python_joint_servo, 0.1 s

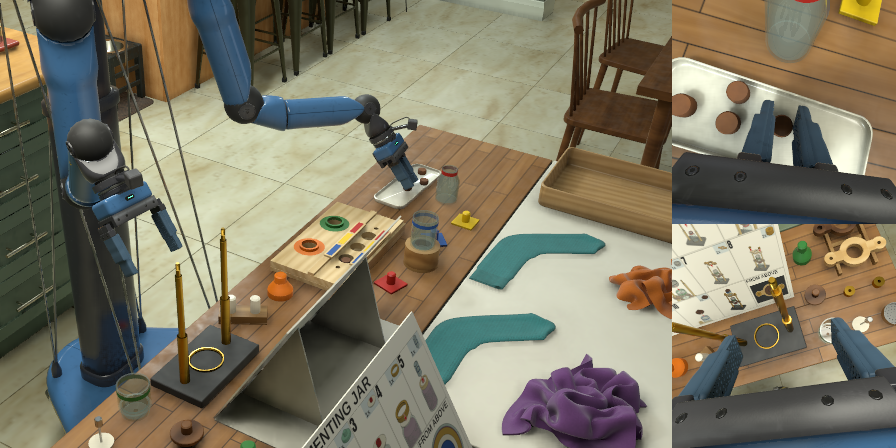R joints 40 -4 143 19 -106 159, 404 -395 275, 60 -8 -80, -13 -99 0, 94. L joints 44 8 82 26 -61 134, 504 512 30, 61 6 -79, 9 -100 0, 23. Torso joints 717. Base. Camera 1251 -1352 1133, -39 75 -53, 88 48 4
right.servo_j([0.700, -0.063, 2.495, 0.340, -1.845, 2.767])
right.gripper.move(0.094)
left.servo_j([0.776, 0.140, 1.424, 0.452, -1.073, 2.334])
left.gripper.move(0.023)
torso.move(0.717)
base.move(0.000, 0.000, 0.000)

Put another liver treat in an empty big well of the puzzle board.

right.servo_j([0.702, -0.063, 2.495, 0.341, -1.845, 2.766])
left.servo_j([0.769, 0.130, 1.493, 0.436, -1.123, 2.369])
left.gripper.move(0.019)
